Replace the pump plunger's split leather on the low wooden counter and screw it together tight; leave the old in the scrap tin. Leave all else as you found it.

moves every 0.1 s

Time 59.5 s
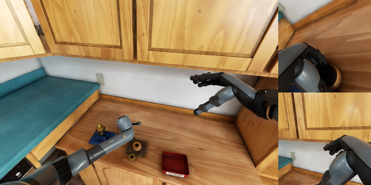C533 R543550326435563542520461590096t517487622i529606623m506607625r482607621e620583232 L472675391500600500537500407055t516493624i526421625m506422624r486457556e429611295

L500486499t500506500i501491500m500490500r500501505
L498482499501500500500t501496500i500499500m500498500r500502510
L493476496505500500500t501495500i500503500
L486473491508500501500
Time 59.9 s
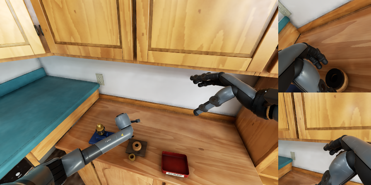C533 R543550326435563542520461590096t517487622i529606623m506607625r482607621e620583232 L470666390500600505537505407058t517492624i527417625m506418625r487460566e425611294

L478470486509500501500t500495500
L471467483508500500500i500501500m500502500e462493479
L467467481507500500500t500499500m500501500e460489477
L466469480506500501500t500498500i500502500m500501500
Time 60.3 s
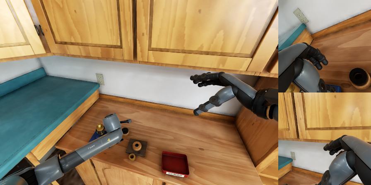C533 R543550326435563542520461590096t517487622i529606623m506607625r482607621e620583232 L458651383499598518537517409054t517489624i527418625m506419625r487460567e409608285

L466470480507500501500t500499500i500500499m500499500
L466469481508500500500i500500499
L467470481508500500500i500499500
L469472482508500501500
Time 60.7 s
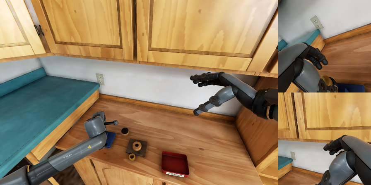C533 R543550326435563542520461590096t517487622i529606623m506607625r482607621e620583232 L444639376498596528537526411053t517488624i527419624m506419625r487460567e395602272

L475478486506500501500
L483486491504500501500e486487484
L492493496
hold
